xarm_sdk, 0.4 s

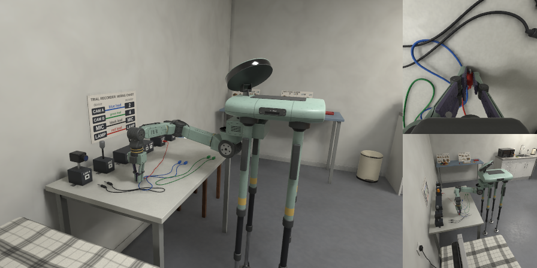R 626 337 24, 0 0 -100, 100 6 0, 12. Base. Camera -169 1341 598, 38 -89 -25, -92 -40 2
arm.set_servo_cartesian([626.4, 337.2, 24.1, -179.9, 0.0, 93.2])
arm.set_gripper_position(88)
base.move(0.0, 0.0, 0.0)

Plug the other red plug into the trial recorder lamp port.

arm.set_servo_cartesian([629.7, 342.8, 36.1, -179.9, 0.0, 93.1])
arm.set_gripper_position(0)
